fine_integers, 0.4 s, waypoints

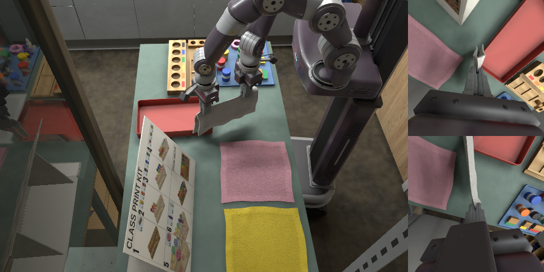R 317 164 168, 0 0 -100, 60 -80 0, 4. L 454 255 168, -2 0 -100, 60 -80 -1, 5. Base. Camera 386 1051 1120, 5 -58 -81, -100 -9 0
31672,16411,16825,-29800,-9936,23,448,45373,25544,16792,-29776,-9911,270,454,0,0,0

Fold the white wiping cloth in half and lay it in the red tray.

31570,16196,16861,-29785,-9962,35,0,45339,25423,16888,-29755,-9929,177,0,2160,4349,-771
